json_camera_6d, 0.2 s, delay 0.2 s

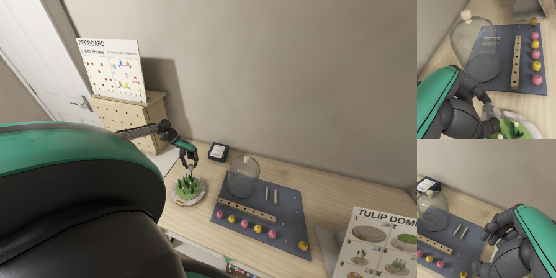R 400 113 238, -40 64 66, 30 -59 75, 30, tips 15 24 125, 21 69 126, 4 70 125, -12 70 122, -28 72 109. L -86 128 668, 7 97 24, -99 11 -12, 11, tips 15 -29 124, 15 -65 126, 7 -45 63, -10 -43 56, -22 -42 51. Base. Head 42 38. Camera 717, 0 -78 -62
{"right": {"position": [0.400, 0.113, 0.238], "rotation": [-0.868, -0.495, -0.046, 0.295, -0.588, 0.753], "gripper": 0.030, "thumb": [0.015, 0.024, 0.125], "index": [0.021, 0.069, 0.126], "middle": [0.004, 0.070, 0.125], "ring": [-0.012, 0.070, 0.122], "little": [-0.028, 0.072, 0.109]}, "left": {"position": [-0.086, 0.128, 0.668], "rotation": [0.146, 0.232, -0.962, -0.987, 0.106, -0.124], "gripper": 0.011, "thumb": [0.015, -0.029, 0.124], "index": [0.015, -0.065, 0.126], "middle": [0.007, -0.045, 0.063], "ring": [-0.010, -0.043, 0.056], "little": [-0.022, -0.042, 0.051]}, "base": [0.000, 0.000, 0.000], "head": [0.733, 0.665]}

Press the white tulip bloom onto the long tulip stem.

{"right": {"position": [0.401, 0.113, 0.238], "rotation": [-0.868, -0.494, -0.046, 0.295, -0.588, 0.753], "gripper": 0.030, "thumb": [0.015, 0.024, 0.125], "index": [0.021, 0.069, 0.126], "middle": [0.004, 0.069, 0.125], "ring": [-0.012, 0.070, 0.122], "little": [-0.028, 0.072, 0.109]}, "left": {"position": [-0.103, 0.123, 0.675], "rotation": [0.126, 0.230, -0.965, -0.990, 0.089, -0.108], "gripper": 0.000, "thumb": [0.016, -0.041, 0.122], "index": [0.017, -0.053, 0.122], "middle": [0.007, -0.045, 0.063], "ring": [-0.010, -0.043, 0.056], "little": [-0.021, -0.042, 0.051]}, "base": [0.000, 0.000, 0.000], "head": [0.732, 0.665]}
